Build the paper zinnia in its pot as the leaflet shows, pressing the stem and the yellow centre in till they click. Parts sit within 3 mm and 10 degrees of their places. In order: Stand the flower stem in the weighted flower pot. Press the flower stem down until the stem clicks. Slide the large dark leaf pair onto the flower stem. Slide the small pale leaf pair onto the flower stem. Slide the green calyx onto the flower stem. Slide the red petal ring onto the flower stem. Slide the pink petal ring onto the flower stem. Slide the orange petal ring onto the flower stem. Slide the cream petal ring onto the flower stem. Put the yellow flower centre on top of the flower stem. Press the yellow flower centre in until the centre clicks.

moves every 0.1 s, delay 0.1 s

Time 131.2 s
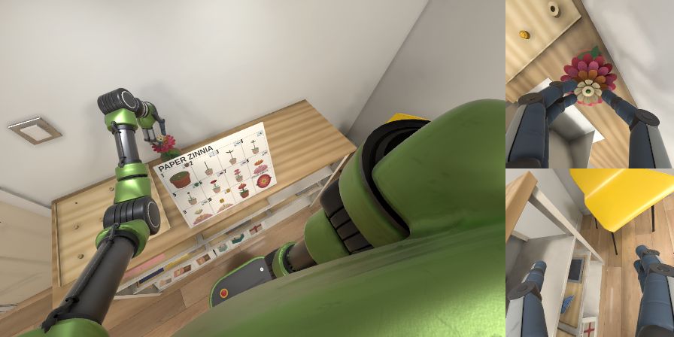C559 R610717340542563565562533428126t500425646i512574647m488574647e523656261 L405654381502600499517501599035t500526646i512474647m488474647e424623285

Lt500503500i500498500m500498501
Lt500504500i500496500m500496501
Lt500506500i500494500m500495500
Lt500506500m500494500
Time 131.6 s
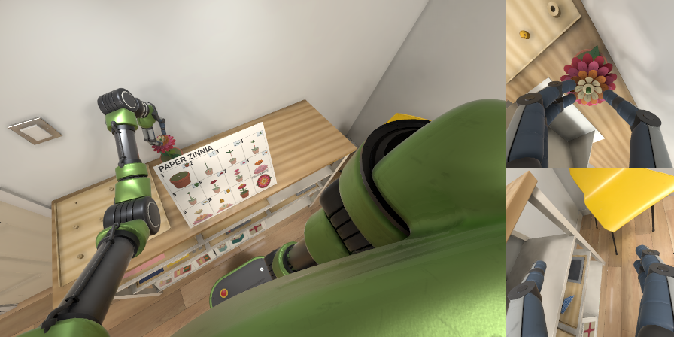C559 R610717340542563565562533428126t500425646i512574647m488574647e523656261 L405654381502600499517501599041t500529646i512471647m488472647e424623285

hold
hold
Lm500499500
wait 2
L500492498t500494500i500505500m500506500
L499484497501500501500
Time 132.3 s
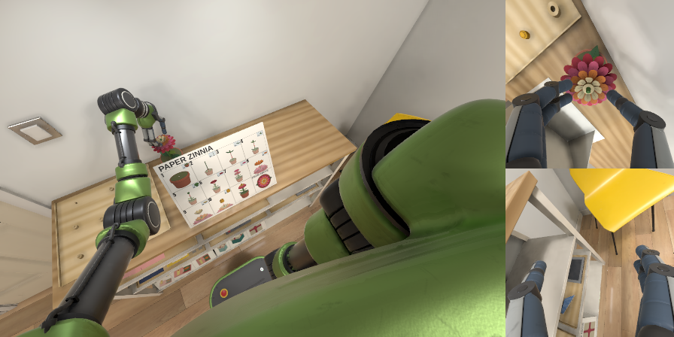C559 R610717340542563565562533428126t500425646i512574647m488574647e523656261 L405654381502600499517501599050t500534646i512467647m488467647e424623285

L497478492506500502500t500494500i500505500m500506500
L494478485511501505500t500495500i500505500m500505500
L491487478516501507500t500496499i500502499m500503499
L489496473519501508500t500490497i500507498m500507498
